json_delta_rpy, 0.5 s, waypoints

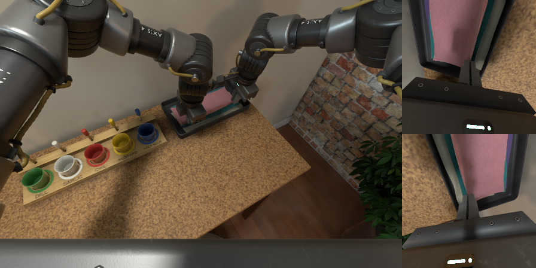R 644 -130 900, 18 10 -98, 85 48 21, 2. L 550 41 898, 18 11 -98, -86 -47 -21, 2. Base. Head 0 56. Camera 121 -1 1441, 56 0 -83, 0 -100 0

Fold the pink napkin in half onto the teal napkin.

{"right": {"position": {"x": -1.0, "y": 0.6, "z": -0.9}, "rotation": {"roll": -0.1, "pitch": 0.1, "yaw": 0.0}, "grip": 0.20}, "left": {"position": {"x": -0.9, "y": -0.5, "z": -1.2}, "rotation": {"roll": -0.1, "pitch": 0.1, "yaw": 0.0}, "grip": 0.20}, "head": {"pan": 0.1, "tilt": 0.0}}
